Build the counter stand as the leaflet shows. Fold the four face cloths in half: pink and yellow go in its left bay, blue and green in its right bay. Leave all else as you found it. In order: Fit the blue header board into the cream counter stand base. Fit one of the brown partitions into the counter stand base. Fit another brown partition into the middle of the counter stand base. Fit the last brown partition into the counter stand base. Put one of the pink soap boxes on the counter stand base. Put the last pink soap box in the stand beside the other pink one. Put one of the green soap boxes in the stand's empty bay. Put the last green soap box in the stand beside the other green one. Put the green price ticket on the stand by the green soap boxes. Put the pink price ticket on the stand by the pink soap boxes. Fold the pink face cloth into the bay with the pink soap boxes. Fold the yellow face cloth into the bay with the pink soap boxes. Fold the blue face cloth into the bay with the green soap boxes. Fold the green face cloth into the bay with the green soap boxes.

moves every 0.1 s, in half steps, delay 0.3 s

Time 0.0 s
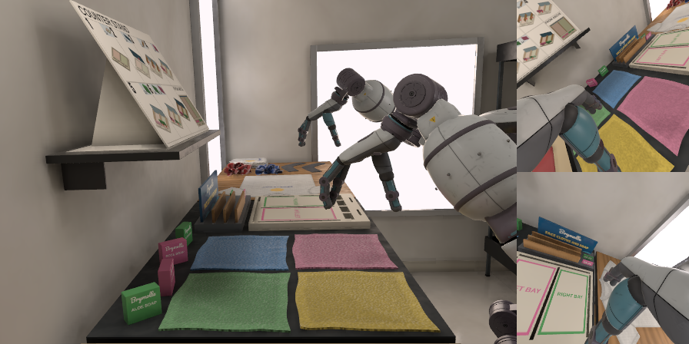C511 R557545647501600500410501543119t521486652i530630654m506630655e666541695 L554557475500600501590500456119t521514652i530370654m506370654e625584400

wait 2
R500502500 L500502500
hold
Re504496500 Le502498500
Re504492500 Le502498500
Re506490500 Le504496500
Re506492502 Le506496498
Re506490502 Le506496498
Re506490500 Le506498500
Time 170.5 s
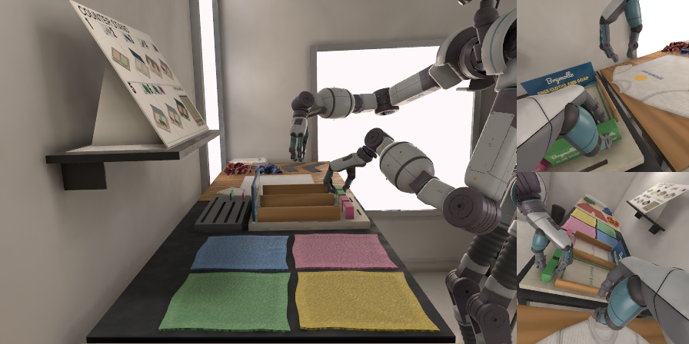C511 R543563685500600500460500409025t521535653i530581655m506581655e653510753 L576590650492594533599510493021t522463653i530421655m505422654e644581528

Lt501491498i500506499m500503499
Lt500501500i500501500m500501500
Li500499500m500499500
hold
Lt500500499i500499500m500499500
Lt500501500i500499500m500499500
Lt500505500i500495500m500495500
Lt500509500i500492499m500492499
Lt500509500i500491500m500490500
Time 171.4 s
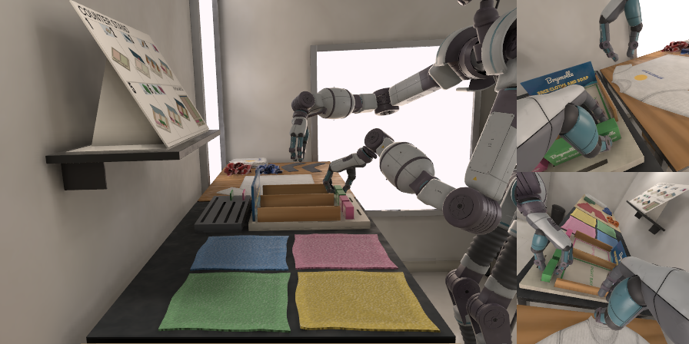C511 R543563685500600500460500409025t521535653i530581655m506581655e653510753 L577591650493594533599510493026t522466653i530419655m505420655e644582528

hold
hold
hold
hold
L500498500
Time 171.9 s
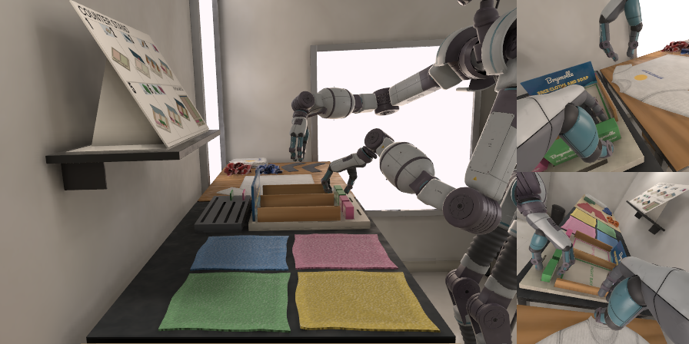C511 R543563685500600500460500409025t521535653i530581655m506581655e653510753 L577591650493594533599510493046t522476653i530409655m505408655e644582528

Lt499500500
hold
L500498500
Le494498499
hold
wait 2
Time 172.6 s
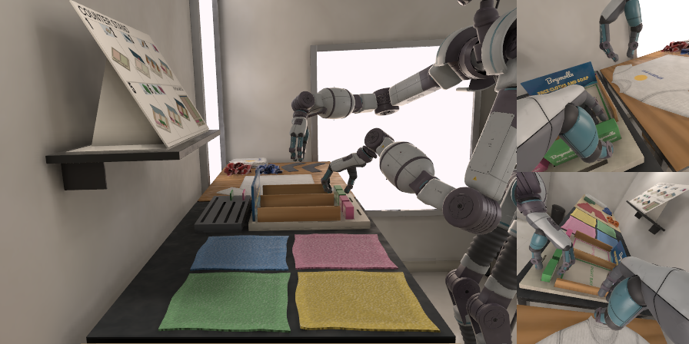C511 R543563685500600500460500409025t521535653i530581655m506581655e653510753 L576590650492594533599510493047t521476653i530409655m505408655e643581528

R487496499500506500500t500502500i500498500m500498500 L500492500
R472494496500514500500t500501500i500499500m500499500 L500480500
R455490489500524500500t501507499i500496499m500498499 L500466500
R444488487500530500500t500501500i500498500m500498500 L500458500
R436486487500534500500i500499500m500499500 L499450496e477490509
R436486487500534502500t500506499i500495499m500497500 L496448489500502500500e471486500
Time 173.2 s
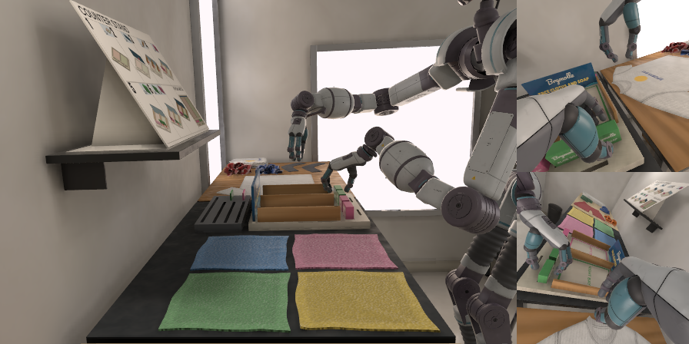C511 R540562684500600500454500411022t521537653i530579655m506580655e651511752 L577588650492594532599510493047t521476653i530409655m505408655e642581529

R436484487500534502500t500499500i500499500m500499500 L489450468496510499500
R436486485500534502500t500501500i500499500m500499500 L482462444494520499500
R434484485500534502500t500506499i500496499m500497499 L476470423492526500500
R435488483502534502500t500499500i500501500m500499500 L473478412490530500500e466456397
R433488481502534502500t500498501 L472480408490530500500e467450391
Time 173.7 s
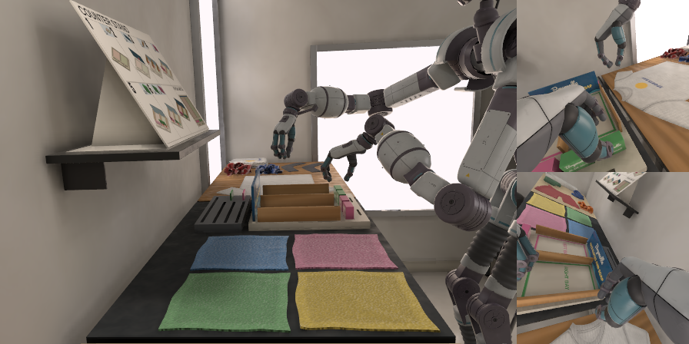C511 R524559681501600499431500428015t522541652i530575654m506577654e641512746 L575576646494595531599510489047t521476653i530409655m505408655e635577525

R432492478502534502500m500501501 L470482408490530500500e471444390
R429496474500534502500 L473484410492530500500
R426498469500534502500 L471482410492532500500
R425500465502534502500e440500449 L473482410490532500500
R425502463502534502500 L473484410490532500500
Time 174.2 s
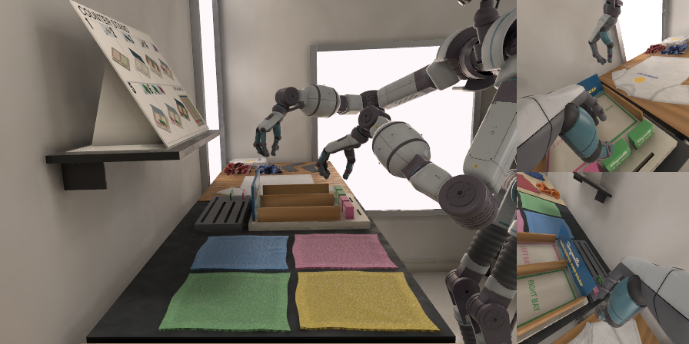C511 R505556675501600500411501454016t521540653i530576654m506576655e629513737 L569570622500597523592509461047t521476653i530409655m505408655e628565499

R423500465502536502500 L470484408492532500500
R425504465502536500500 L468488409492532500500
R425502463502534500500 L465492409492530502500
R425506463502532502500 L463496410494530501500
R432520467502530502500 L463500410494532501500
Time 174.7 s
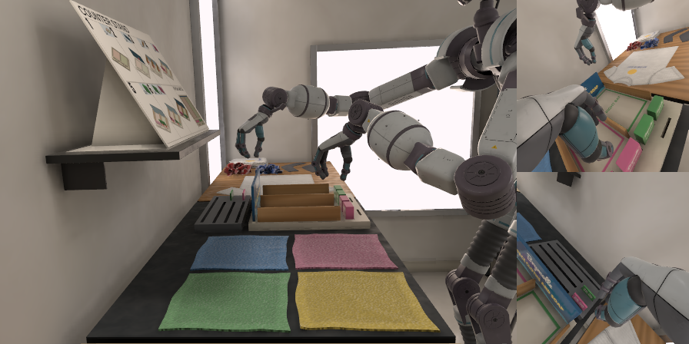C511 R488556667502600499402502480016t521540653i530576654m506576655e613514722 L563566601504599515579506439047t521476653i530409655m505408655e626549476

R446536475502526502500 L463500410495532503500
R466550485502516502500 L463500412495532503500
R482556494502508502500e493516477 L461498414496532503500
R494560499e502518489 L461500414496532503500
R498560500500502502500e505520493 L463502414495530503500
